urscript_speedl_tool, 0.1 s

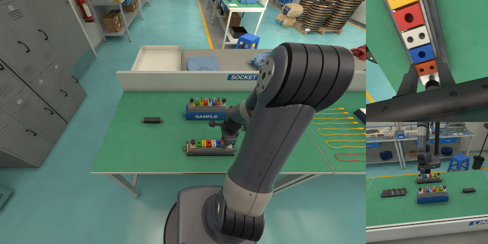R 214 642 366, 0 100 0, 0 0 100, 33. Base. Head 0 52. Camera 713, 0 78 62, 100 0 0

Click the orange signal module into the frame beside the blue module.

speedl(in_tool([0.000, 0.000, 0.019, 0.00, -0.03, 0.00]), a=5)
rq_move(148)
set_base([0.000, 0.000, 0.00])
set_head([0.00, 0.00])
